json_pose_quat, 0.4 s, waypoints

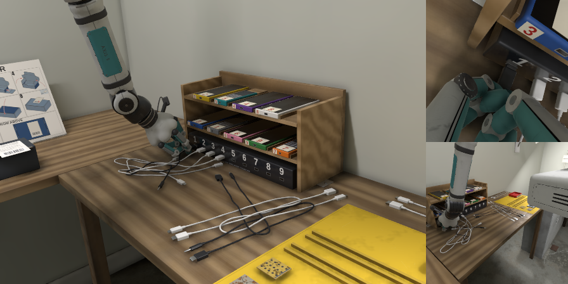R 649 293 17, 66 4 -75, -19 -96 -22, 4, tips 0 -3 139, -21 7 90, 3 13 148, 12 2 116, 11 -9 115. Base. Camera 159 -779 459, 45 82 -34, 86 -50 -7
{"arm": {"position": [0.649, 0.293, 0.017], "rotation": [0.072, -0.925, 0.131, -0.348], "gripper": 0.004, "thumb": [0.000, -0.003, 0.139], "index": [-0.021, 0.007, 0.090], "middle": [0.003, 0.013, 0.148], "ring": [0.012, 0.002, 0.116], "little": [0.011, -0.009, 0.115]}, "base": [0.000, 0.000, 0.000]}

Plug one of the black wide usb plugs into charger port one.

{"arm": {"position": [0.658, 0.294, 0.021], "rotation": [0.074, -0.924, 0.132, -0.352], "gripper": 0.000, "thumb": [0.000, 0.003, 0.135], "index": [-0.020, 0.007, 0.093], "middle": [0.005, 0.007, 0.146], "ring": [0.012, -0.005, 0.111], "little": [0.014, -0.003, 0.109]}}
